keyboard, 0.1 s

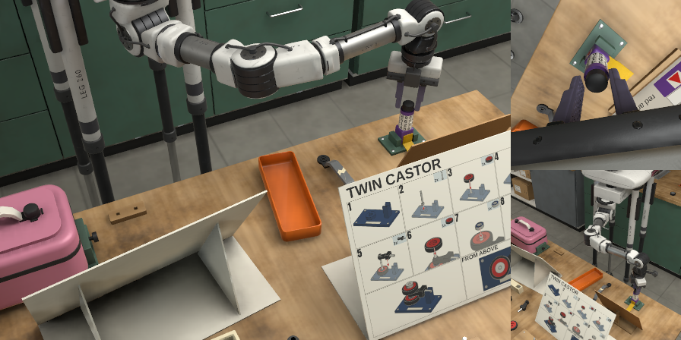R 320 936 1199, -1 100 1, 96 1 -29, 33. Base. Camera 1055, -2 69 73, 100 3 0

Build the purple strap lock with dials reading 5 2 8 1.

> q13
